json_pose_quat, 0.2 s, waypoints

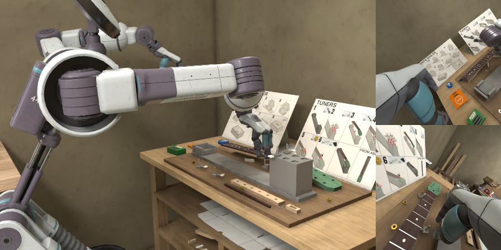R 775 40 84, 1 -8 -100, 19 -98 8, 5, tips 21 40 153, 24 76 155, 9 54 93. L 561 515 352, 0 0 -100, -100 0 0, 42, tips 21 -15 153, 21 -100 155, 9 -54 93. Base. Camera -19 -1274 566, 33 92 -23, 94 -35 -4
{"right": {"position": [0.775, 0.040, 0.084], "rotation": [0.042, 0.994, 0.098, 0.003], "gripper": 0.005, "thumb": [0.021, 0.040, 0.153], "index": [0.024, 0.076, 0.155], "middle": [0.009, 0.054, 0.093]}, "left": {"position": [0.561, 0.515, 0.352], "rotation": [0.002, -0.706, 0.708, -0.001], "gripper": 0.042, "thumb": [0.021, -0.015, 0.153], "index": [0.021, -0.100, 0.155], "middle": [0.009, -0.054, 0.093]}, "base": [0.000, 0.000, 0.000]}

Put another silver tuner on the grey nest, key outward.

{"right": {"position": [0.779, 0.041, 0.083], "rotation": [0.040, 0.994, 0.104, 0.003], "middle": [0.009, 0.054, 0.092]}, "left": {"position": [0.562, 0.515, 0.352], "rotation": [0.005, -0.706, 0.708, 0.001], "gripper": 0.041, "thumb": [0.021, -0.015, 0.154], "index": [0.021, -0.101, 0.155], "middle": [0.009, -0.055, 0.093]}, "base": [0.000, 0.000, 0.001]}
